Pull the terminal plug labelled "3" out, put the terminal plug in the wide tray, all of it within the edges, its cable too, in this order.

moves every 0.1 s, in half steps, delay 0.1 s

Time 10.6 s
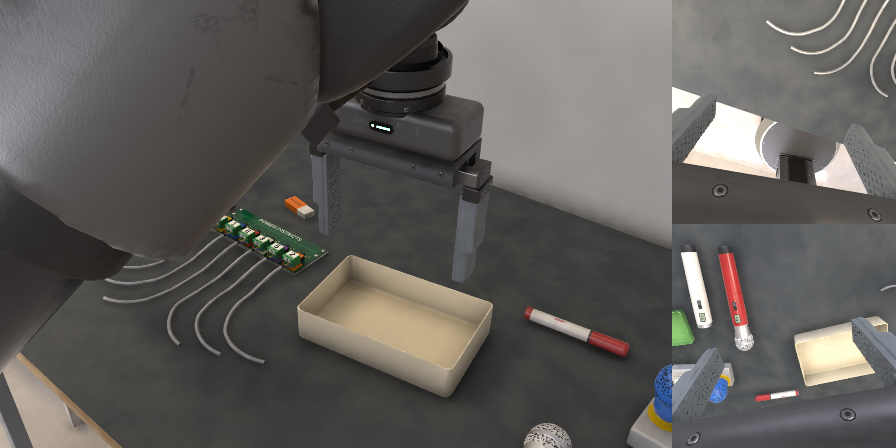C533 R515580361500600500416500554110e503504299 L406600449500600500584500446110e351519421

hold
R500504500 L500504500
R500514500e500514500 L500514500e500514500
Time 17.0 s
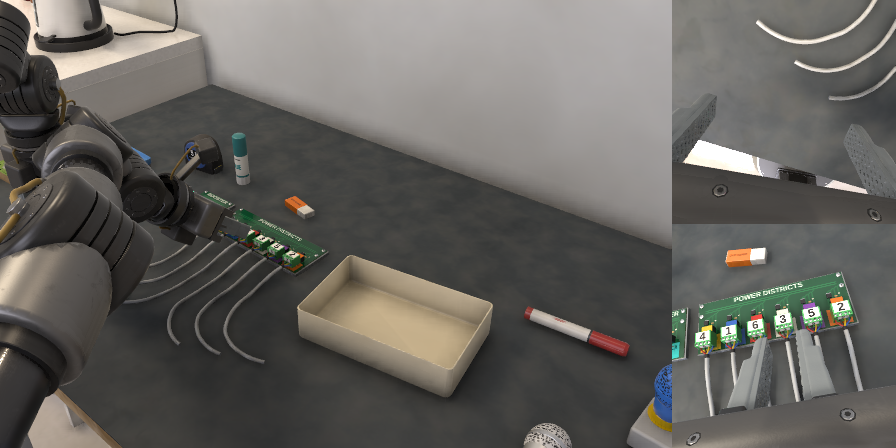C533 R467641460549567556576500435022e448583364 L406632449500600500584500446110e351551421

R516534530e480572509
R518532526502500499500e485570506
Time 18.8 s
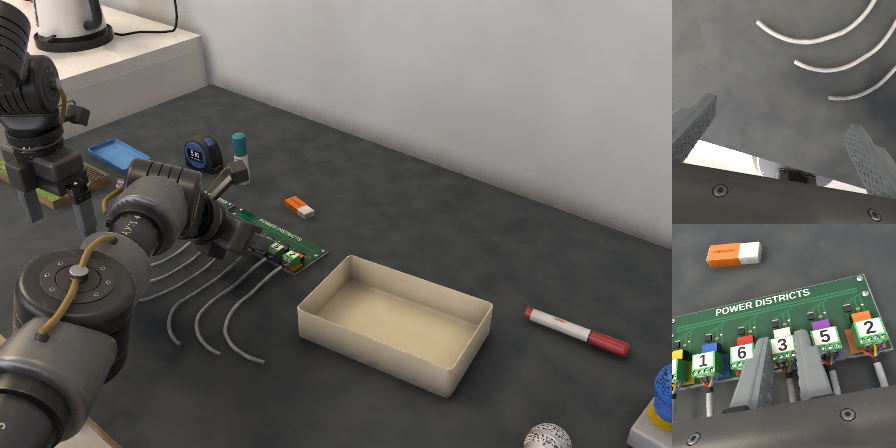C533 R474652469549567556576500435020e445601365 L406633449500600500584500446110e351551421

R499474498e516492499
R499462498e513486498
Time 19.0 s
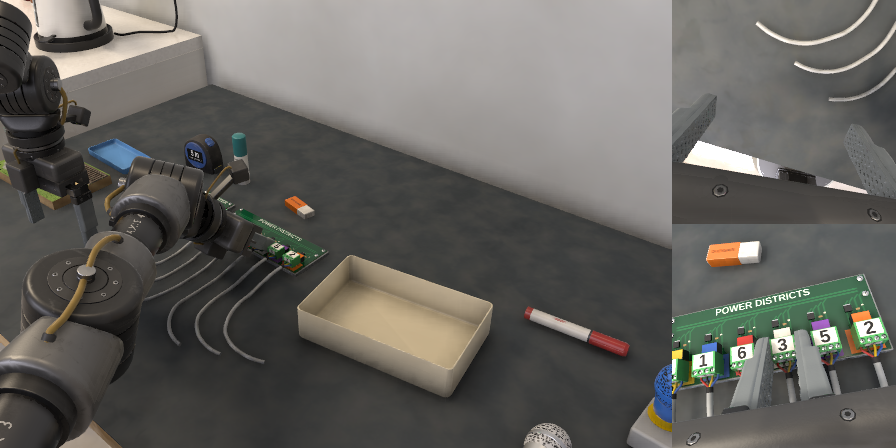C533 R474652469548568556576500435020e447600365 L406633449500600500584500446110e351551421

R497454499e514484500
R499468498
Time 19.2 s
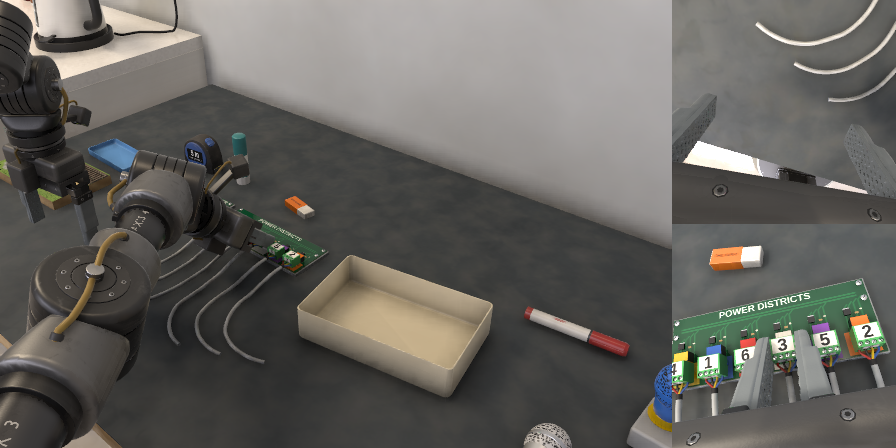C533 R474647469549567556576500435020e448598365 L406632449500600500584500446110e351551421

R501488502
R501498502
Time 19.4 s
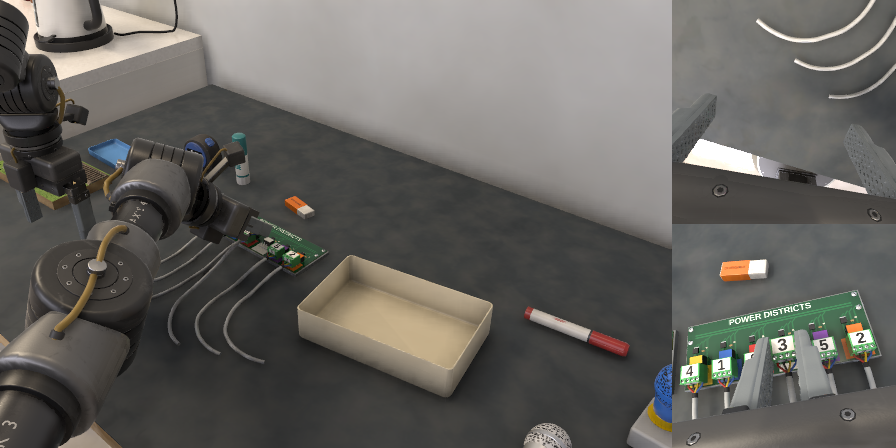C533 R474644469549567556576500435020e449597365 L406632449500600500584500446110e351551421

hold
hold
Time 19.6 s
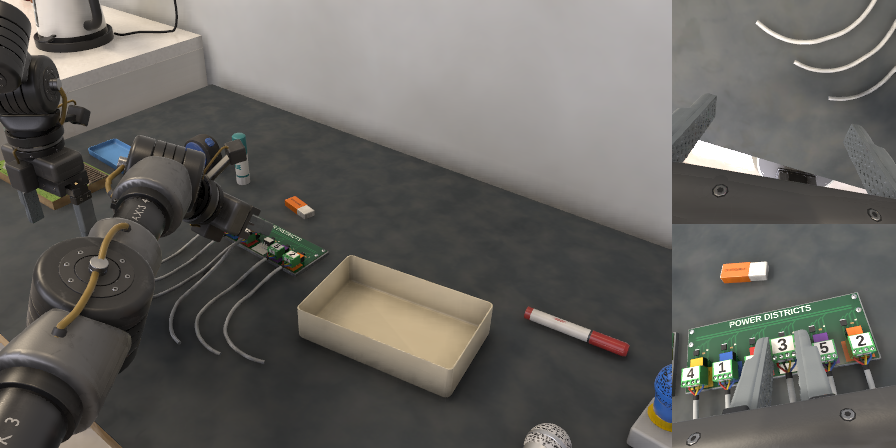C533 R474644469549567556576500435020e449597365 L406633449500600500584500446110e351551421

hold
hold
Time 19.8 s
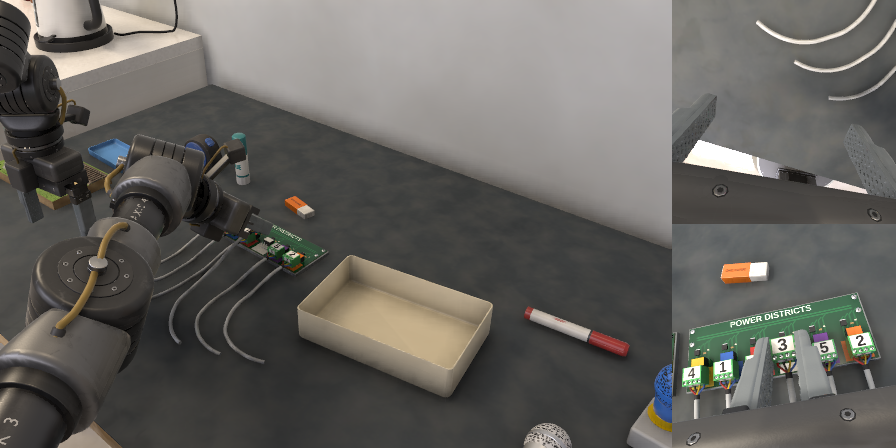C533 R474644469549567556576500435020e449597365 L406632449500600500584500446110e351551421

R497484495e519498496
R493462490e532492497
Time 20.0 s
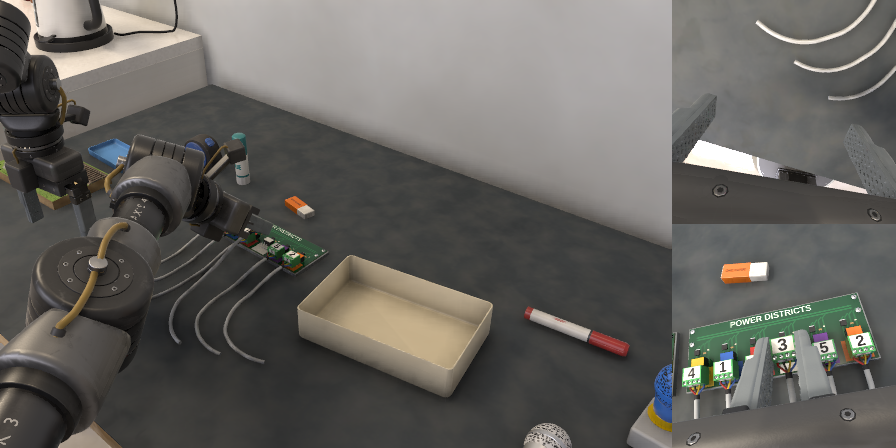C533 R474644469549567556576500435020e450597365 L406633449500600500584500446110e351551421

R493436483500502500500
R490416475499504503500
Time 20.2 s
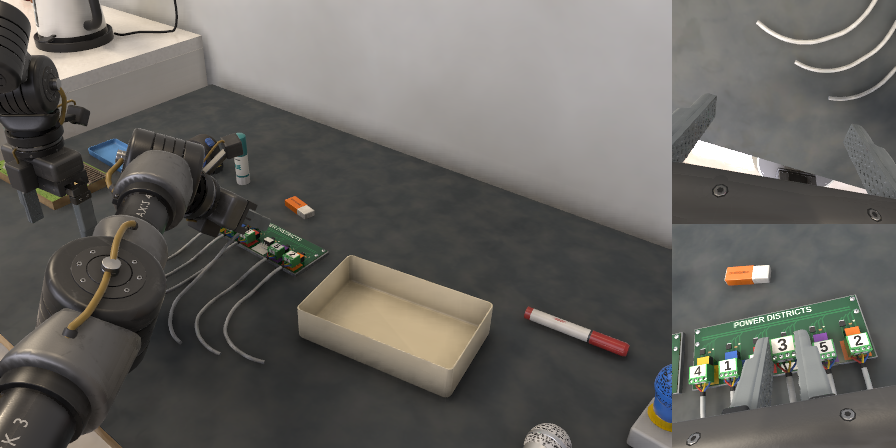C533 R473639467549567556575500434020e453595364 L406633449500600500584500446110e351551421

R498404465501510504500
R511404456499516506500
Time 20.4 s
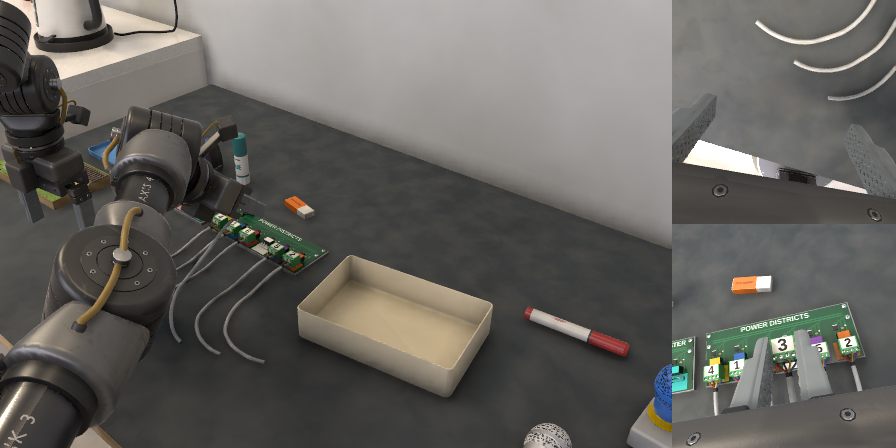C533 R472629465549567556574501433020e455589364 L406633449500600500584500446110e351551421

R529416446501524509500
R544432441501532512500
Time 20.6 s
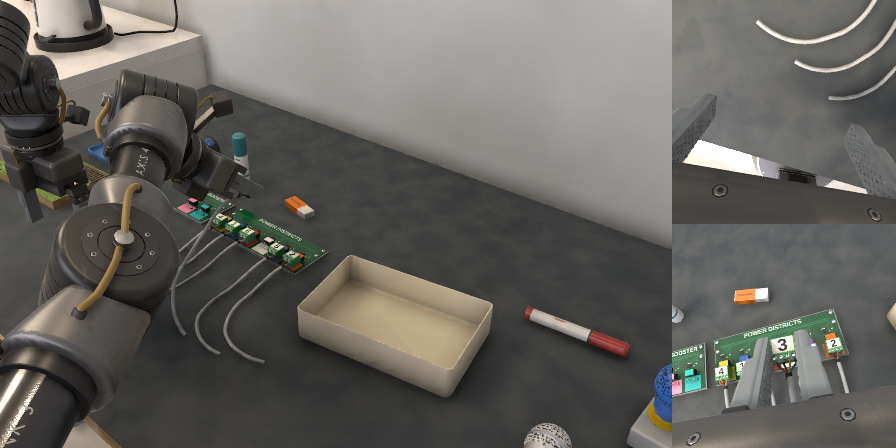C533 R473619460551568552570503428020e456583363 L406633449500600500584500446110e351551421

R557450442501536512500
R558468443499536513500
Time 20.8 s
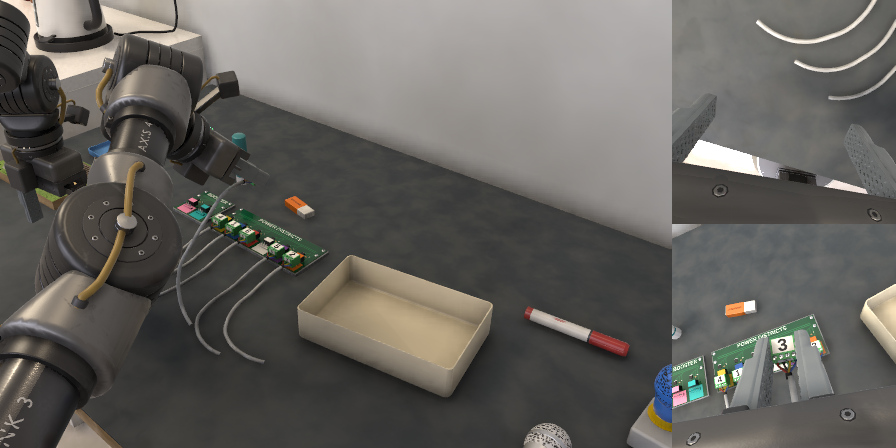C533 R479612454554570547560507420020e457578361 L406633449500600500584500446110e351551421

R560482447500536514500
R561490448502536513500e510472490
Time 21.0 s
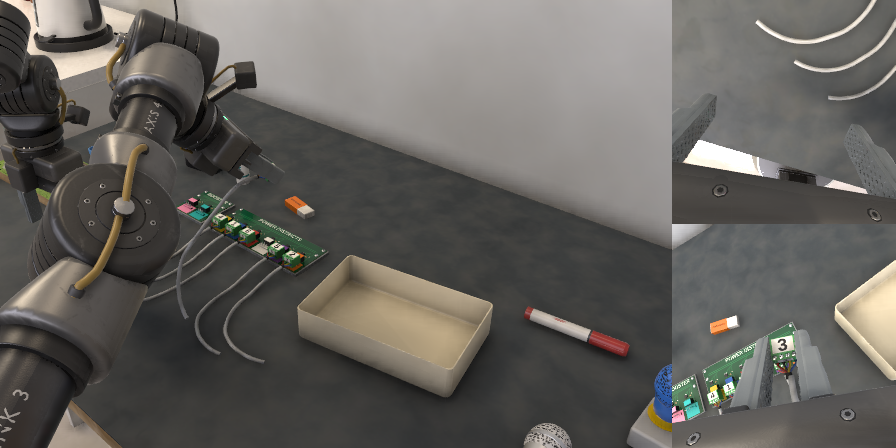C533 R485610448556572540549510413020e458574360 L406633449500600500584500446110e351551421

R563496450502538513500e522484490
R564502451501536512500e529494490
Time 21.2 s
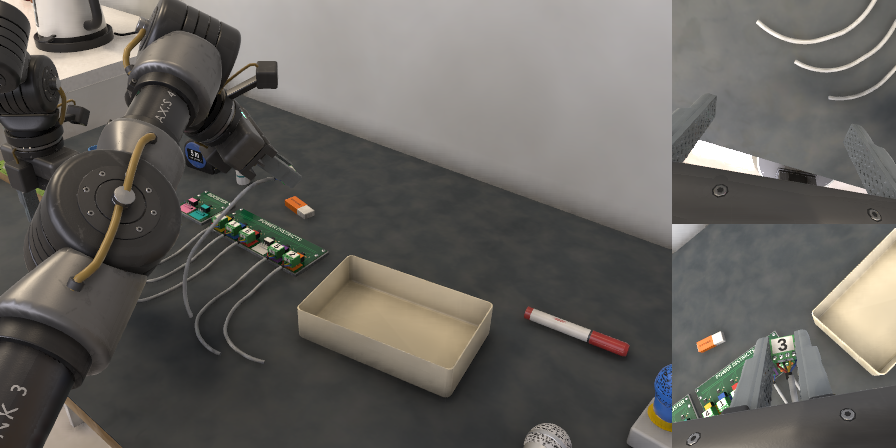C533 R492609443558575533536513408020e460572359 L406633449500600500584500446110e351551421

R563506454501536512500e534498489
R563504454501536512500e537498487
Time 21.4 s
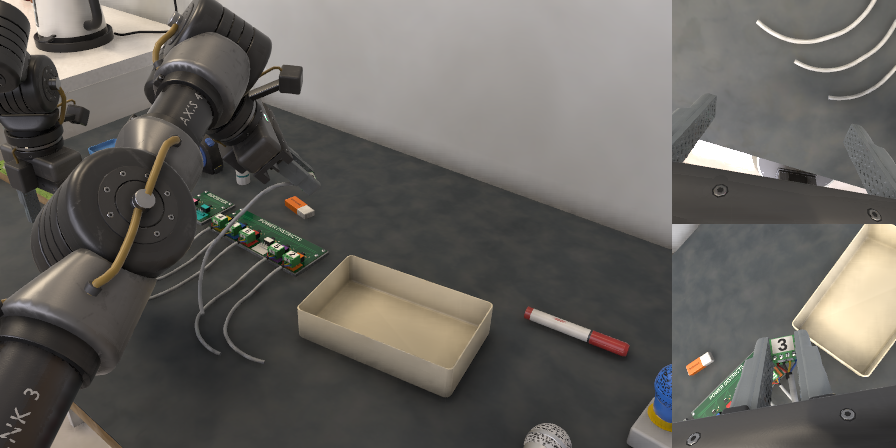C533 R499609438558578525523514404020e464572358 L406633449500600500584500446110e351551421

R562502453502536513500e541500486
R562504453502534513500e545504484
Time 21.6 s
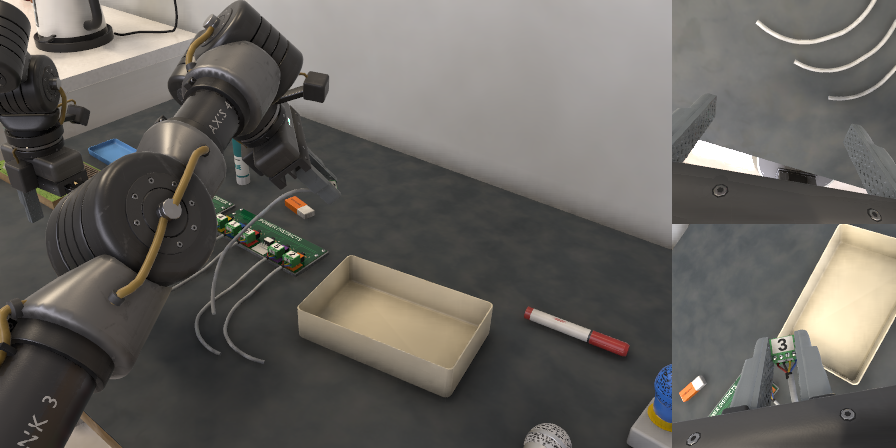C533 R505609433557580518509515402020e468572357 L406633449500600500584500446110e351551421

R560504454502534513500e543506485
R562502455502536511500e545514484
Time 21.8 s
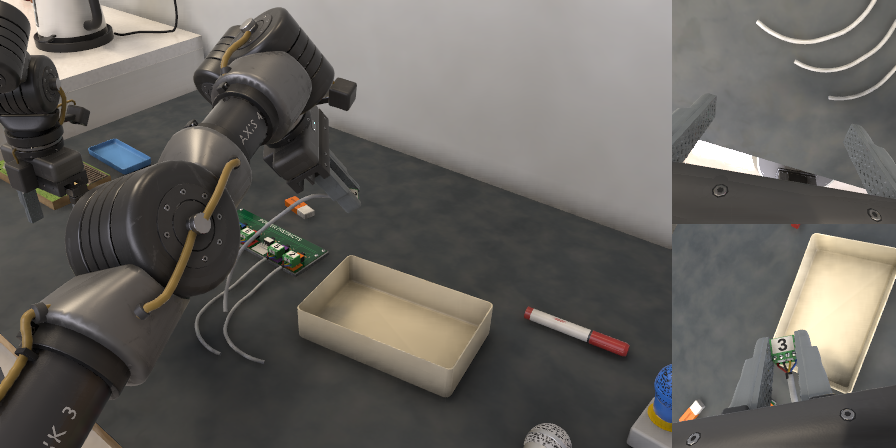C533 R512610428554583511495516401020e473572355 L406633449500600500584500446110e351551421

R562502455502536511500e543514485
R560504454501534512500e539506483
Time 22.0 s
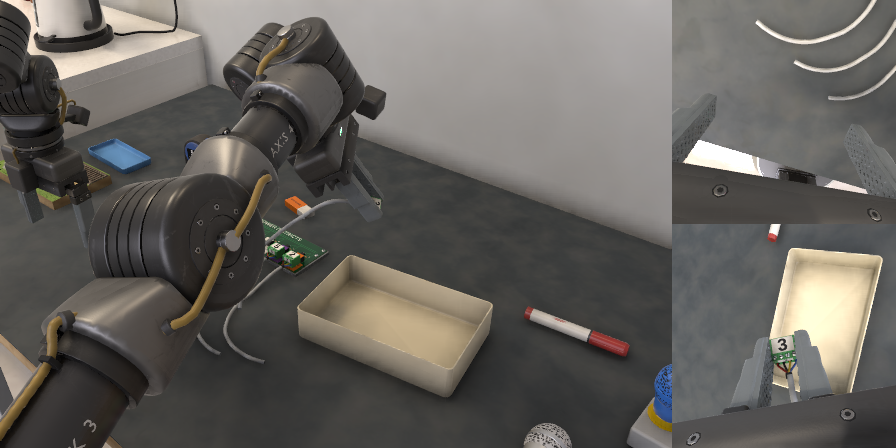C533 R518610423552585505482517403020e478574353 L406633449500600500584500446110e351551421

R560502454502534513500e539510483
R559502455503534512500e539514483
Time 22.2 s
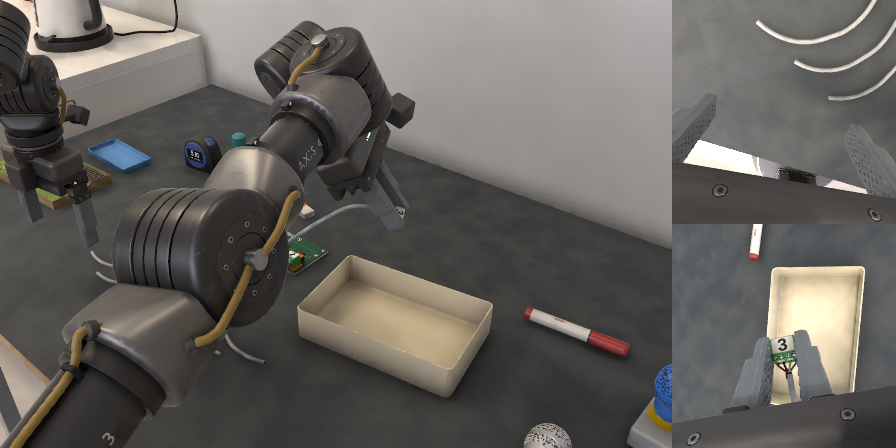C533 R525611418548588499469516406020e482575351 L406633449500600500584500446110e351551421

R559502455502536511500
R558502458501536512500
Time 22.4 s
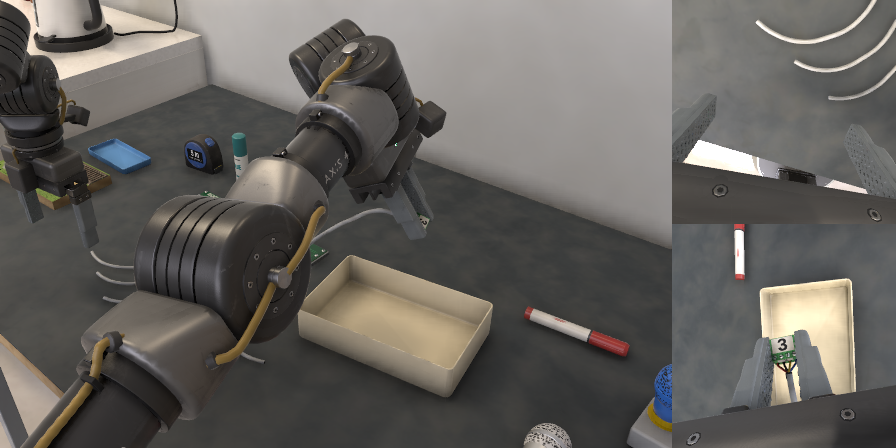C533 R531611413543590494456515412020e486575349 L406632449500600500584500446110e351551421

R557502459501532512500
R550502463501528509500
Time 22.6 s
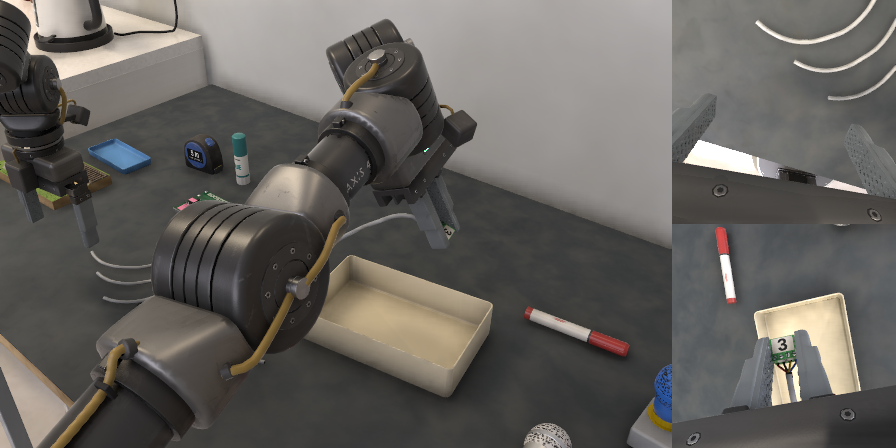C533 R538611408537592488444512418020e488575347 L406633449500600500584500446110e351551421

R537502472502522506500
R525500483502514503500
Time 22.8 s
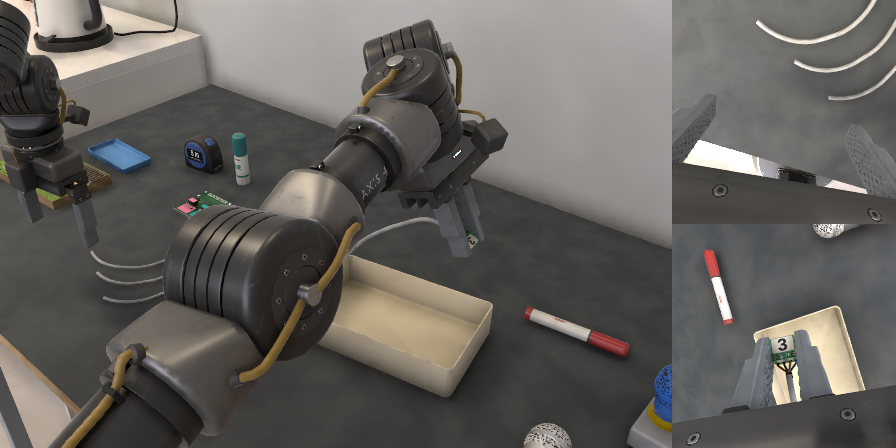C533 R543612404532593485435511424020e490576347 L406633449500600500584500446110e351551421

R512500492501508502500
hold
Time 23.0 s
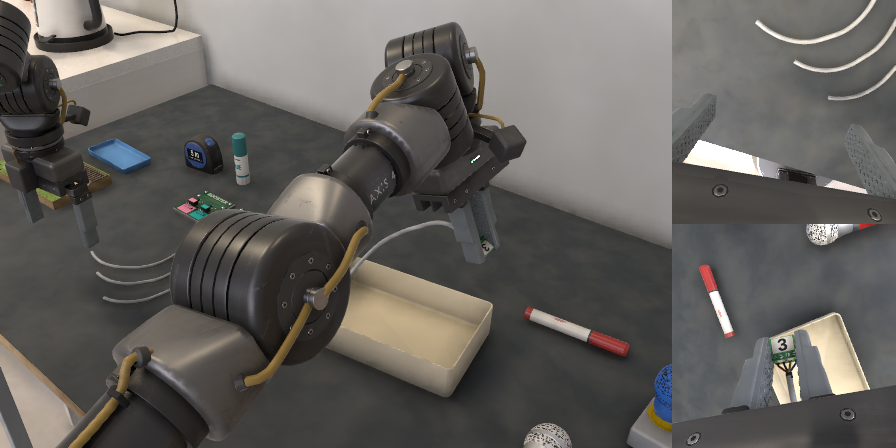C533 R545612403531594485432510428020e490576346 L406633449500600500584500446110e351551421

hold
hold
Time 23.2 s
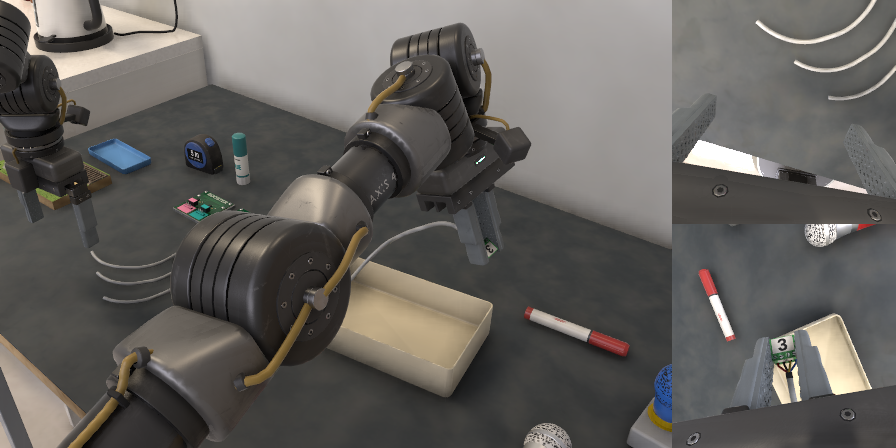C533 R545612403530594484431510428020e490576346 L406633449500600500584500446110e351551421

R500498500
R500500500
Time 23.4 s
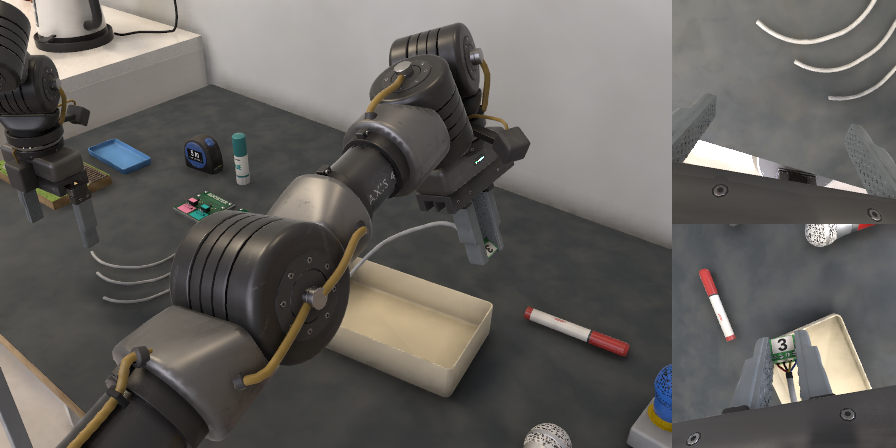C533 R545612403531594484431510428020e490576347 L406633449500600500584500446110e351551421

R497510502e506518501
R493526505e511536502
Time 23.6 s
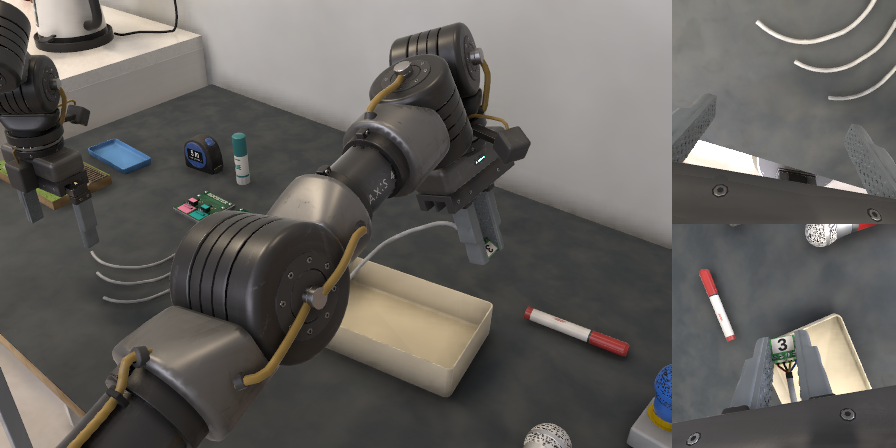C533 R545612403531594485432510428020e490578347 L406632449500600500584500446110e351551421

R490546507
R486564507
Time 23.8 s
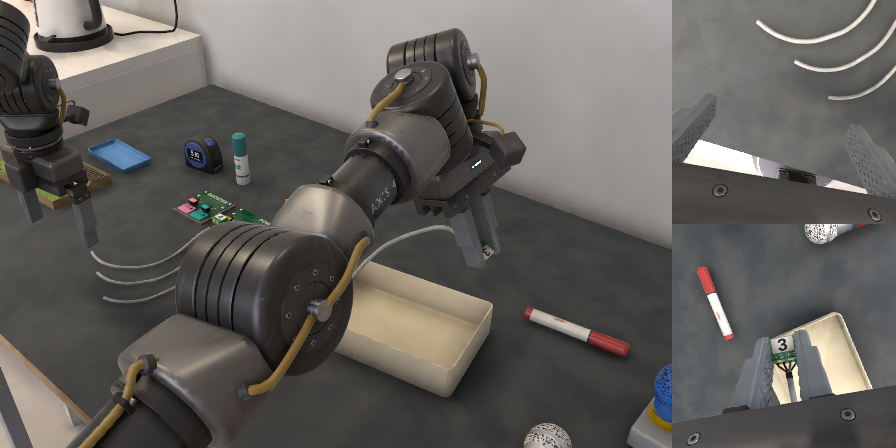C533 R544615404531594485432511428020e492583347 L406632449500600500584500446110e351551421

R481574508
R482574510e501548502
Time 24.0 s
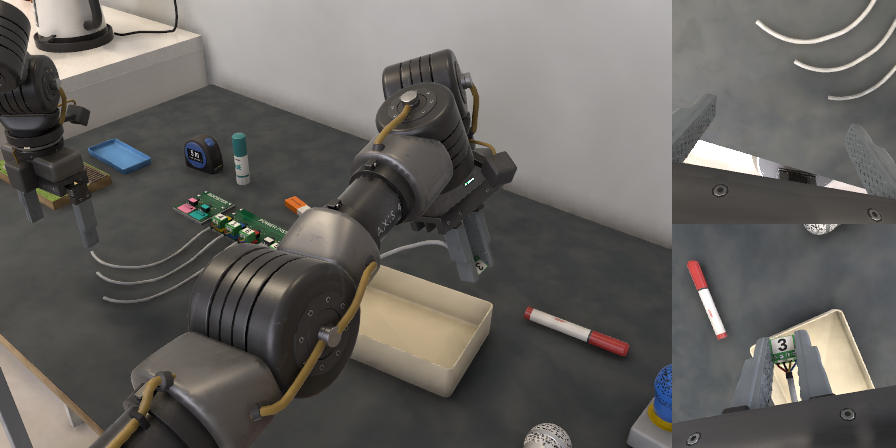C533 R542623405531594485432511428020e493591347 L406633449500600500584500446110e351551421

R482572510e497526507
R484568509e497528502
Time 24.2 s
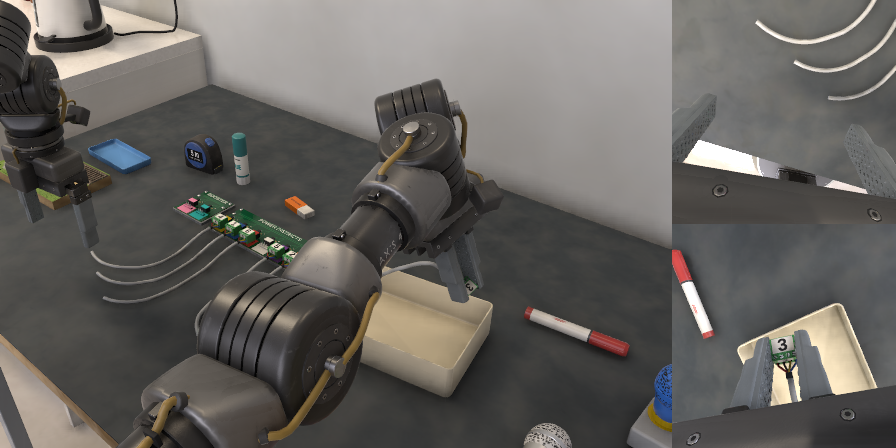C533 R541631406531594484432511428020e492594348 L406633449500600500584500446110e351551421

R486566507
R492560506
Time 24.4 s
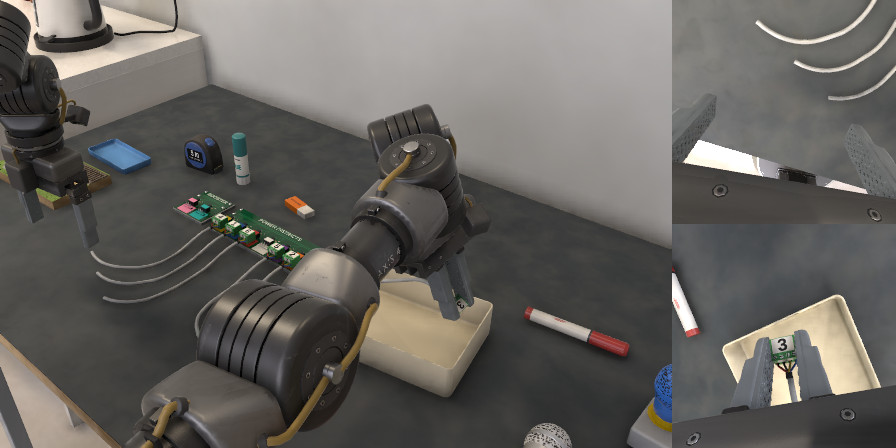C533 R539638407531594484432510428020e492598348 L406632449500600500584500446110e351551421

R497554502
R497548499
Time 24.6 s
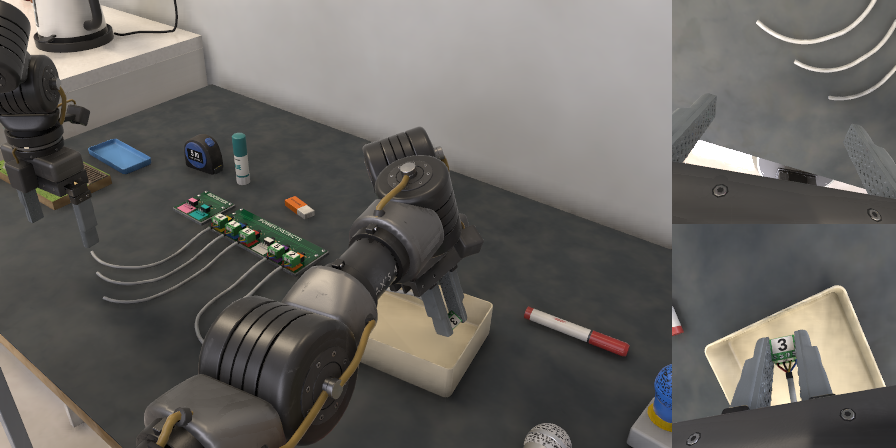C533 R538645407531594484431510428020e492602348 L406633449500600500584500446110e351551421

R499540498
R500534500
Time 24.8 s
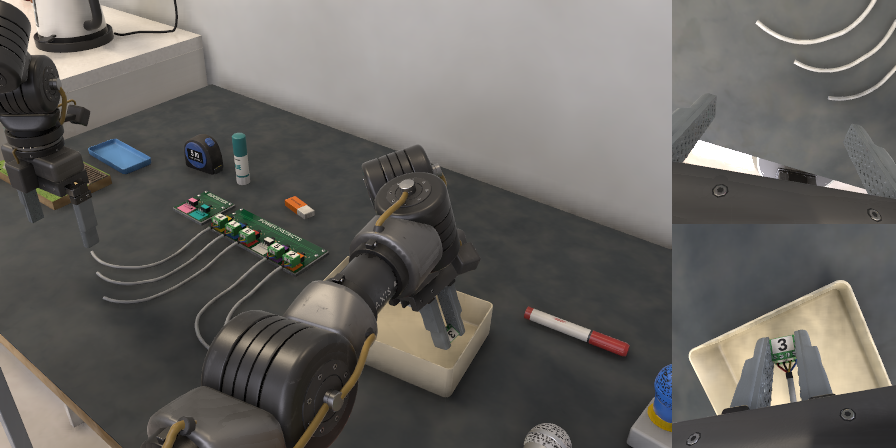C533 R538650407531594484432510428020e492605348 L406633449500600500584500446110e351551421

R500518500
R500506500
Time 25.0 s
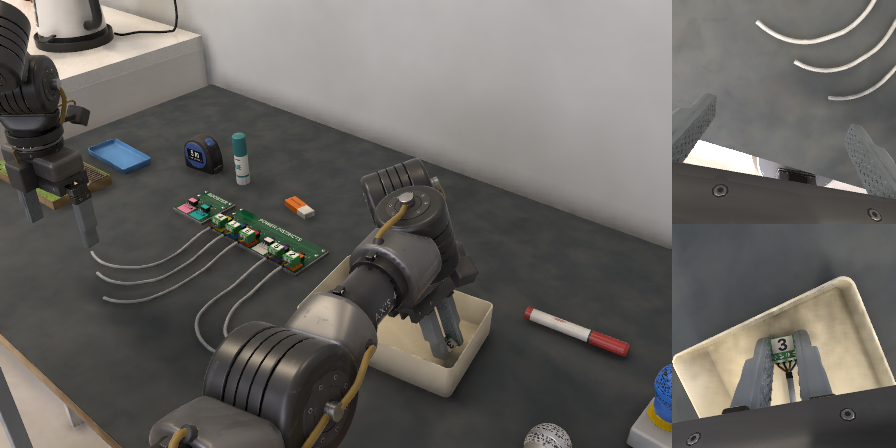C533 R538653407530594484431510428020e492606348 L406633449500600500584500446110e351551421

hold
hold
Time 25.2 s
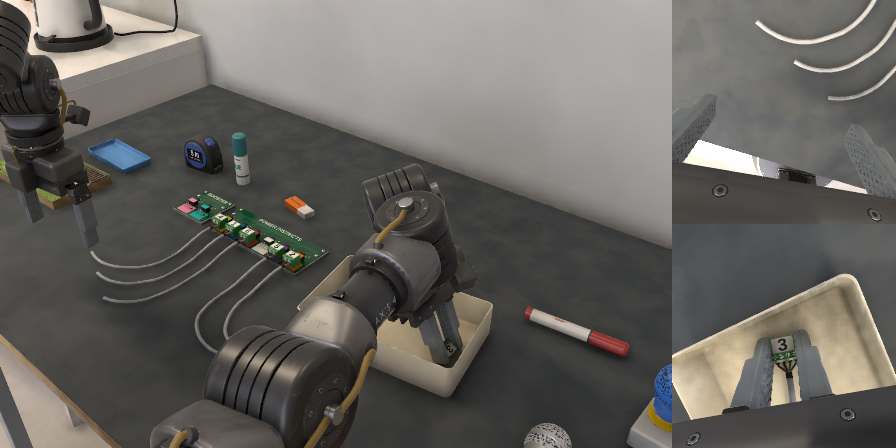C533 R538653407531594484431510428020e492606348 L406633449500600500584500446110e351551421

R500500500500500500511
hold
